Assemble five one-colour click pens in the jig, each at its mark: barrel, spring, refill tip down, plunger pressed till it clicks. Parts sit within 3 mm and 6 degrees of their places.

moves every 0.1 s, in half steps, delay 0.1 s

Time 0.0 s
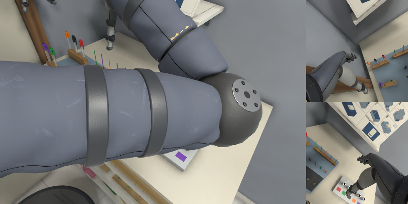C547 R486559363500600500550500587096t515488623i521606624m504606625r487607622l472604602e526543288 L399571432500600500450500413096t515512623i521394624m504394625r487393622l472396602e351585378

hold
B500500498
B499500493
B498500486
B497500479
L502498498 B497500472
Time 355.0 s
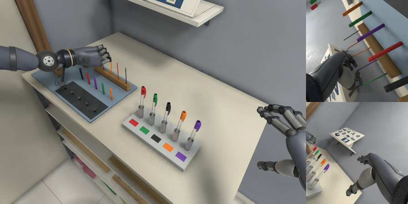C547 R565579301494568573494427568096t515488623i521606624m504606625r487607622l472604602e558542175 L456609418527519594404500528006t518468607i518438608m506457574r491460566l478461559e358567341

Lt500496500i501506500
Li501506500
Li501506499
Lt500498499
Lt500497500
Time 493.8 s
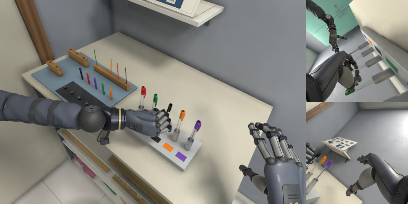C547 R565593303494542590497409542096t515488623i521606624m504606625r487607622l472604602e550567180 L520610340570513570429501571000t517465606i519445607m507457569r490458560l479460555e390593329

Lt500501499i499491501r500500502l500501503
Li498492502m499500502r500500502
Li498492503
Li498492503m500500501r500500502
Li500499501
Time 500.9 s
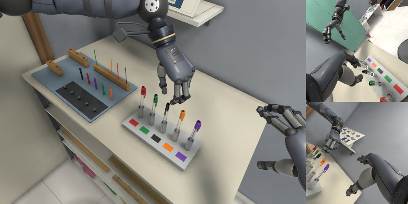C547 R565579301495568573494427568096t515488623i521606624m504606625r487607622l472604602e558542175 L519588339504600503437500578028t515475624i524432625m507431625r490460566l479461559e425538360

L502500502495500505500
hold
hold
L498500500t500498500i500501500m500502500
Lt500495499i500502500r500500499
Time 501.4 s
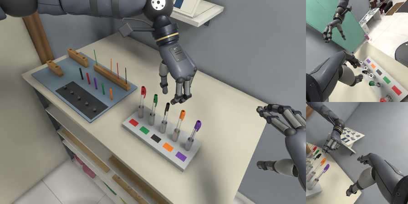C547 R565578301495568573494427568096t515488623i521606624m504606625r487607622l472604602e558542175 L520588339500600500438500578028t515474624i524432625m507431625r490460566l479461559e428538358

Lt500499500i500501500
Lt500494499i500503499m500502499
Lt500502500i500499500m500499500
Lt500496499i500502500m500502500
Lt501491498i499505499m500505499r500500497l501500498
Lt501488497i499506498m499506498
Lt499506502i500497501m500498501r500500501l500500501
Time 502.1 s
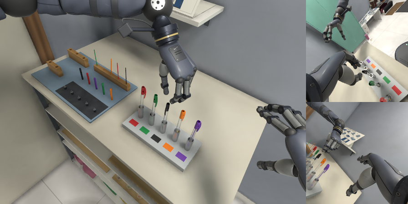C547 R565578301495568573494427568096t515488623i521606624m504606625r487607622l472604602e558542175 L519588340500600500438500578012t516465622i523438624m506437624r490460564l479461558e428538359

L500502500
L498512498500500502500
L494526499
L494544499
L496554499
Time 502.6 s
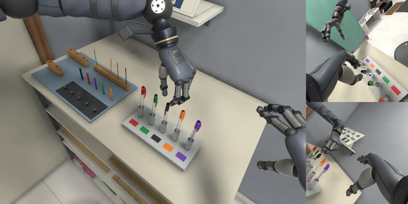C547 R565578301495568573494427568096t515488623i521606624m504606625r487607622l472604602e558542175 L519590339500600500438500578024t514473625i523434626m506434625r490460566l479461559e428539358

L498550498
L500536500
L500518500
hold
hold
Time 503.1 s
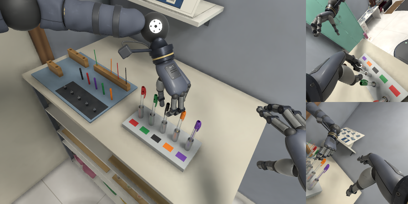C547 R565579301495568573494427568096t515488623i521606624m504606625r487607622l472604602e558542175 L518601339500600500438500578024t514473625i523434626m506434625r490460566l479461559e428545357

Lt501494500i500505500m500504500
Lt501493500i500506500m500505500
Lt500493500i500506500m500505500
L500500500t500494500i500506500m500505500
Lt500495500i500506500m500505500
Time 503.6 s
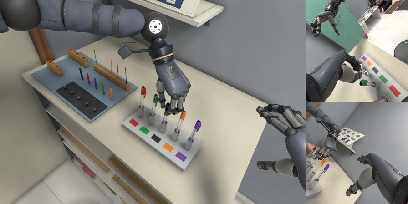C547 R565579301495568573494427568096t515488623i521606624m504606625r487607622l472604602e558542175 L518601339500600500438500578011t515466625i523440626m506439625r490460566l479461559e428545357

L500500500t500495500i500506500m500505500
Lt500494500i500507500m500505500
Lt500497499i500502499m500501499
Lt501494497i499503498m500502498r500499499l500499499
Lr500500497l500500498
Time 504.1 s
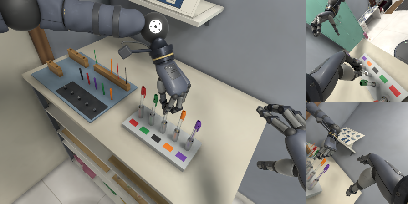C547 R565578301495568573494427568096t515488623i521606624m504606625r487607622l472604602e558542175 L518601339500600500438500578003t515463625i524446626m507443626r490460566l479461559e428545357

Ll501500497
Lt501495499r500500497l501500497
hold
hold
L500496500r499499499l500499499
L500494500500494500500
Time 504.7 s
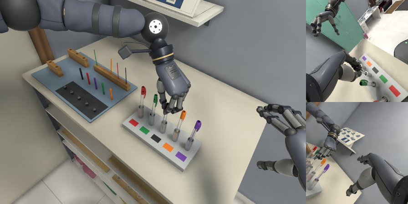C547 R565578301495568573494427568096t515488623i521606624m504606625r487607622l472604602e558542175 L518601339500600500438500578003t515462625i524445626m507443625r490460562l479461556e428545357

L500494502500468500500e475486512
L501498504502440500500
L498498502502428500500
L498498498500426498500
L500498498500428498500e475484510
